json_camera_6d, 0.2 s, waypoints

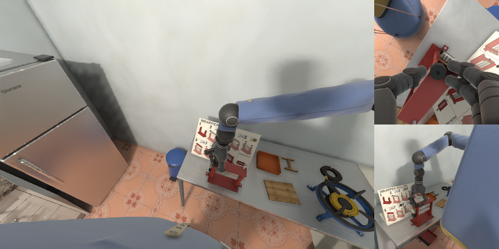R 167 225 723, 0 72 70, -19 -69 70, 35, tips 0 -29 176, 15 28 178, -15 27 178. Camera 877, 0 -71 -70
{"arm": {"position": [0.167, 0.225, 0.723], "rotation": [-0.983, 0.133, -0.131, -0.186, -0.686, 0.703], "gripper": 0.035, "thumb": [0.000, -0.029, 0.176], "index": [0.015, 0.028, 0.178], "middle": [-0.015, 0.027, 0.178]}}

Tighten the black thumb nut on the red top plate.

{"arm": {"position": [0.168, 0.225, 0.723], "rotation": [-0.846, 0.374, -0.380, -0.533, -0.590, 0.607], "gripper": 0.035, "thumb": [0.000, -0.030, 0.176], "index": [0.015, 0.029, 0.178], "middle": [-0.015, 0.027, 0.178]}}
